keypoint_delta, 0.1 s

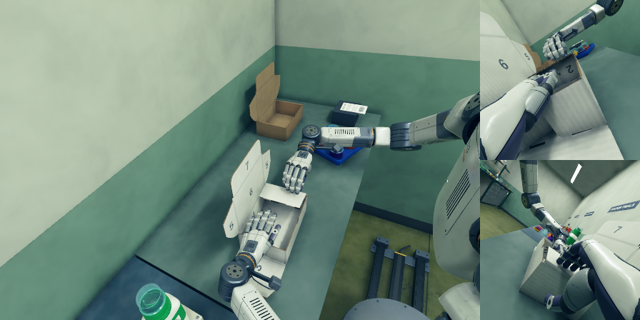R 140 707 662, -28 77 -57, -33 -64 -69, 58, tips 16 10 124, 21 83 126, 4 83 126, -13 84 121, -28 86 110. L 22 772 486, 32 84 43, -24 51 -82, 27, tips 49 -106 74, 26 -142 99, 4 -154 102, -18 -145 97, -39 -122 86. Base. Camera 1564, -6 64 76, 100 9 0

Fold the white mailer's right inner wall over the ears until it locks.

R485491475515509527513532523t500500500i500500500m500498500r500500500l500501500 L503513496503501498504495505t503501500i501498497m500500500r500500500l500500500 B500500500
